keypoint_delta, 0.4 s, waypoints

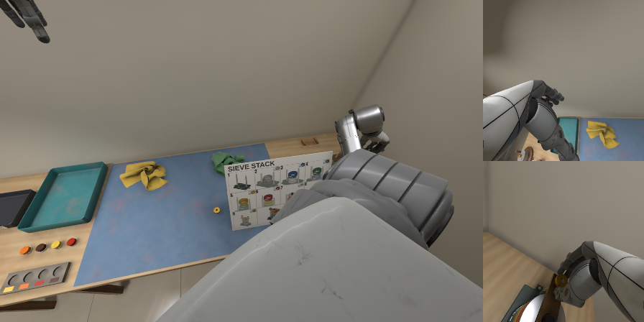R 546 599 530, 0 100 0, 99 0 13, 24, tips 15 31 134, 25 71 136, 7 71 135, -11 66 131. L -396 114 426, 0 100 0, 69 0 -73, 104, tips 9 10 133, 25 -112 135, 7 -113 135, -11 -113 131. Base. Head -43 52. Camera 783, 0 79 62, 100 0 0

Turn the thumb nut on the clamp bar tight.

R501499499517500464483500534t500500500i500499500m499500500r500502500 L501499497499500501499499501 B500500500
